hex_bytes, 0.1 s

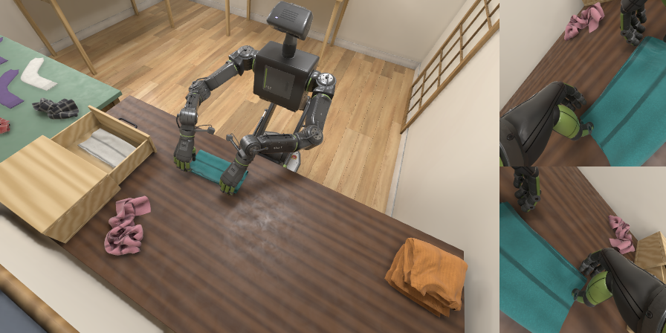R -225 846 579, 2 100 8, -27 8 -96, 38, tips 15 20 124, 21 74 125, 4 74 125, -13 74 121, -27 76 109. L -41 845 477, 5 100 5, 71 -7 70, 38, tips 15 -20 124, 21 -74 125, 4 -73 125, -12 -74 122, -27 -76 109. Base. Camera 886, 4 83 56, 100 -5 0

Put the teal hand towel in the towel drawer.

8008008007E97FE7F99998008008008008008008008008008008008008008008008027FA7FF8168007FE990800800800800800800800800800800800800800800800800800800
